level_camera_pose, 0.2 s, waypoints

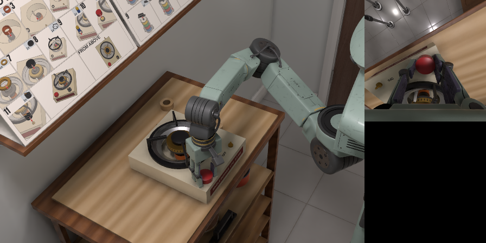R -6 1076 901, 0 100 0, -88 0 -48, 41. Base. Camera 1172, -5 69 72, 100 7 0
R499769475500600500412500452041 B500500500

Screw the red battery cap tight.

R499769475500600500407500462038
